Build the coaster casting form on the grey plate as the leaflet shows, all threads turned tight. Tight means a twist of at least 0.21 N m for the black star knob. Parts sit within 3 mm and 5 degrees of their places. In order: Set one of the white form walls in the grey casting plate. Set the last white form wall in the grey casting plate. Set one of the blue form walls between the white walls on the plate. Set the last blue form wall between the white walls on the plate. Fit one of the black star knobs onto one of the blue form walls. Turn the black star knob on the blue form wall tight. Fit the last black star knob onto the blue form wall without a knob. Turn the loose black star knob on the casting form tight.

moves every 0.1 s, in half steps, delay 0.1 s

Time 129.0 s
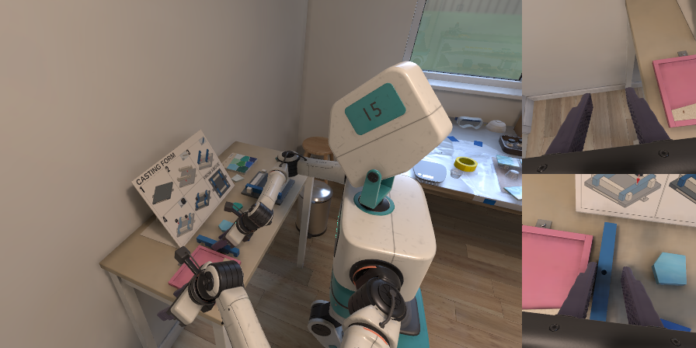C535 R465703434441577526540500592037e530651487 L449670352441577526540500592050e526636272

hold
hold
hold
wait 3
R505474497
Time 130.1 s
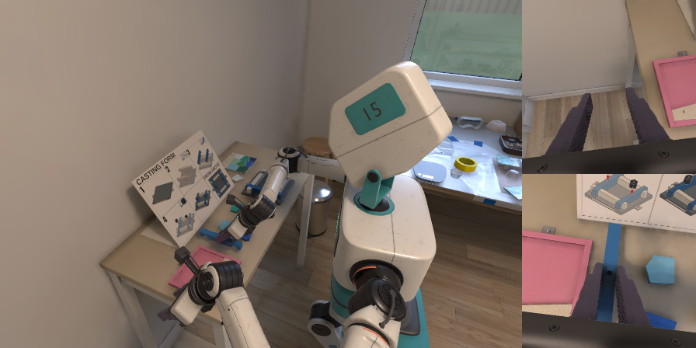C535 R469692436441577526540500592020e532645491 L449670352441577526540500592050e526636272

R546474583
R544490595
R545496598e575498584
R545500598e584498580
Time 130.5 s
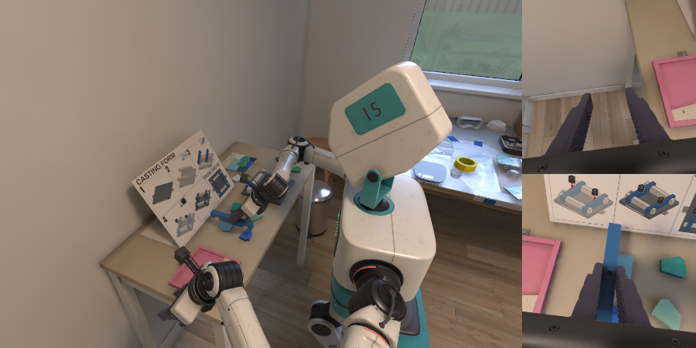C535 R479686454441577525540500592020e546644510 L449670352441577526540500592050e527636272

R544500595e594500575
R544502595e600502568
R544500597e608502558
R544500597e614500550
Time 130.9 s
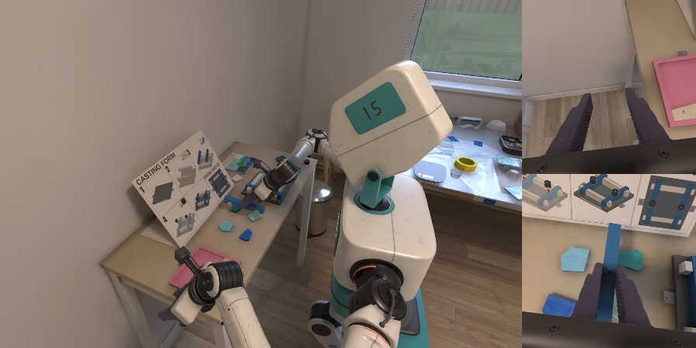C535 R489686475441577525540500592020e568644525 L449670352441577526540500592050e527636272

R544500595
R544500595
R544500597
R544500597
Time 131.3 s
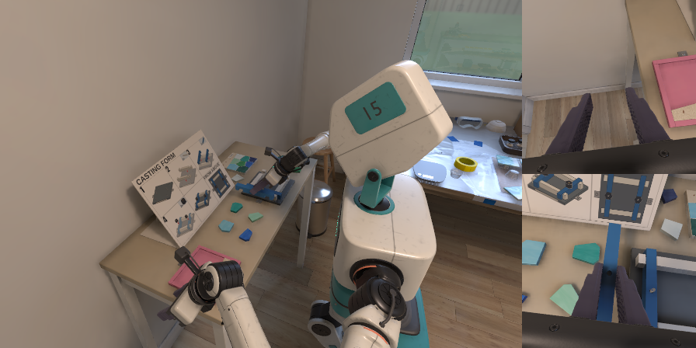C535 R498686496441577525540500592020e595644531 L449670352441577526540500592050e527636272

R544498597
R546500596
R546500596
R544502595
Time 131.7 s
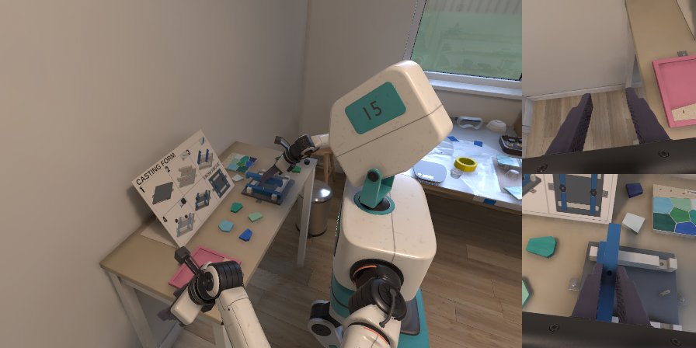C535 R508687518441577525540500592020e619643529 L449670352441577526540500592050e527636272

R541506590
R532514573e549500484
R523520549e529504488
R511514524
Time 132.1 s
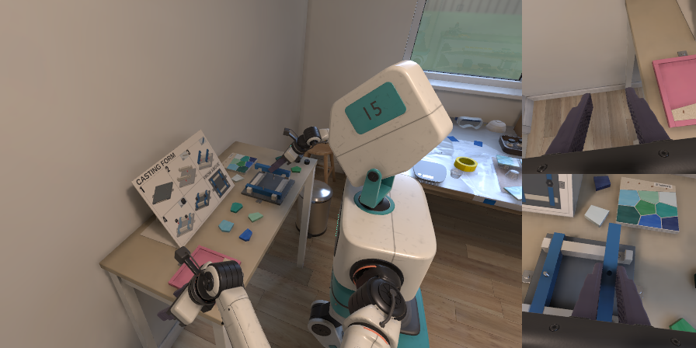C535 R516689535441577525540500592020e631642525 L449670352441577526540500592050e527636272

hold
R500500500
hold
hold
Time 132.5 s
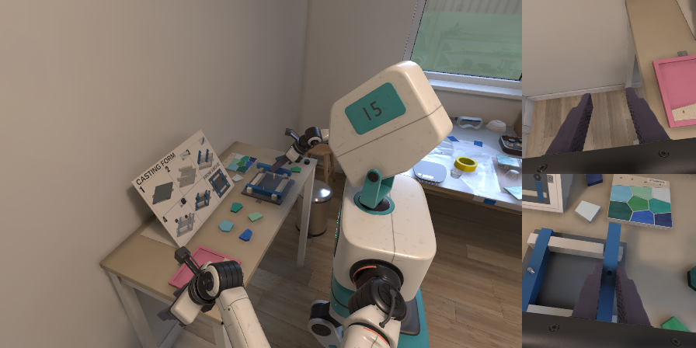C535 R516690537441577526540500592020e631642525 L449670352441577526540500592050e527636272

R501502496
R502504494
R501508496
R501510498
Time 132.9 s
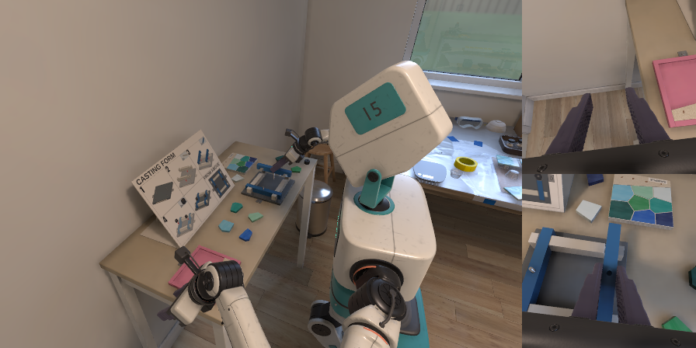C535 R517691536441577526540500592020e631642525 L449670352441577526540500592050e527636272

R500510500
R500510500
R500510500
R500510500
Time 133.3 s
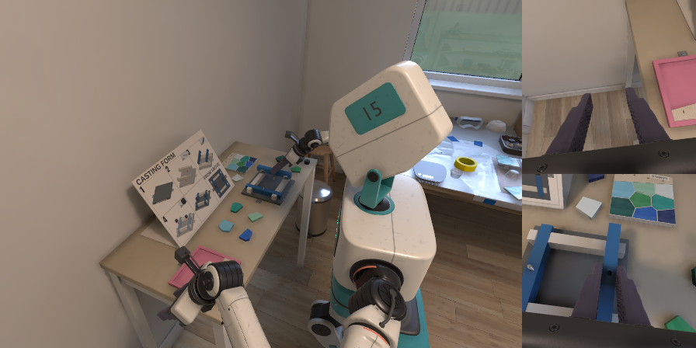C535 R517693536441577526540500592020e632642525 L449670352441577526540500592050e527636272

R500510500
R500510500
R500510500
R500510500
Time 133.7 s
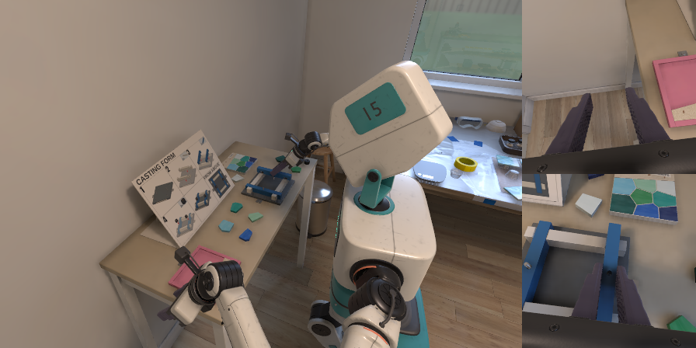C535 R517695536441577526540500592020e632642525 L449670352441577526540500592050e527636272

R500510500
R500508500
R500508500
R500510500
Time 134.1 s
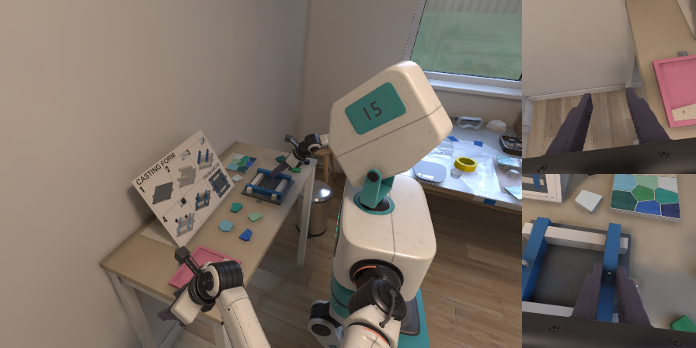C535 R517697536441577526540500592020e631642525 L449670352441577526540500592050e527636272

R500510500
R500510500
R500510500
R500510500
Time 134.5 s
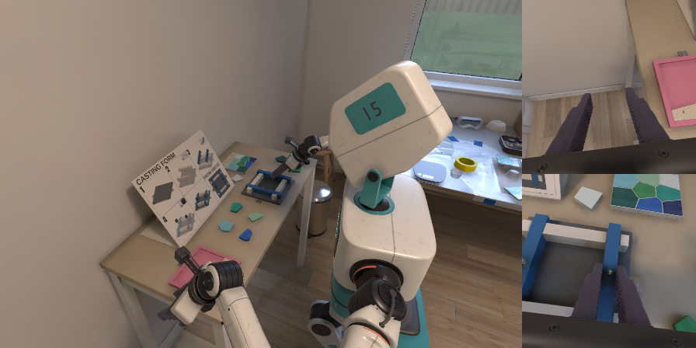C535 R517700536441577526540500592020e631642525 L449670352441577526540500592050e527636272

hold
hold
R502502501500500500522
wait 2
R500502500
